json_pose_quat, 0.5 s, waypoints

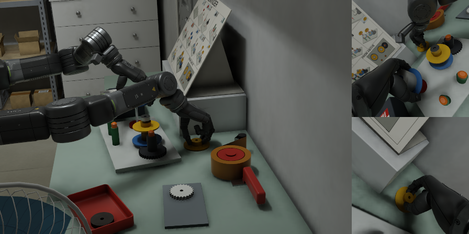R 731 -142 879, 0 0 -100, 99 10 0, 25, tips 15 26 125, 24 65 126, 6 66 125, -10 40 65, -22 39 59. L 568 6 965, 0 0 -100, -96 27 0, 80, tips 15 -1 125, 21 -94 125, 4 -98 125, -12 -96 122, -27 -90 109. Base. Camera 442 -1449 1537, 16 90 -40, 98 -19 -4
{"right": {"position": [0.731, -0.142, 0.879], "rotation": [0.000, 0.670, 0.742, -0.001], "gripper": 0.025, "thumb": [0.015, 0.026, 0.125], "index": [0.024, 0.065, 0.126], "middle": [0.006, 0.066, 0.125], "ring": [-0.010, 0.040, 0.065], "little": [-0.022, 0.039, 0.059]}, "left": {"position": [0.568, 0.006, 0.965], "rotation": [0.001, -0.602, 0.798, 0.000], "gripper": 0.080, "thumb": [0.015, -0.001, 0.125], "index": [0.021, -0.094, 0.125], "middle": [0.004, -0.098, 0.125], "ring": [-0.012, -0.096, 0.122], "little": [-0.027, -0.090, 0.109]}, "base": [0.000, 0.000, 0.000]}

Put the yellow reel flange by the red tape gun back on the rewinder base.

{"right": {"gripper": 0.009, "thumb": [0.016, 0.039, 0.121], "index": [0.023, 0.058, 0.124], "middle": [0.006, 0.062, 0.124], "ring": [-0.010, 0.040, 0.060], "little": [-0.021, 0.039, 0.055]}, "left": {"position": [0.568, 0.006, 0.943], "gripper": 0.066, "thumb": [0.015, -0.028, 0.124], "index": [0.020, -0.078, 0.126], "middle": [0.005, -0.090, 0.125], "ring": [-0.012, -0.092, 0.122], "little": [-0.027, -0.092, 0.109]}}
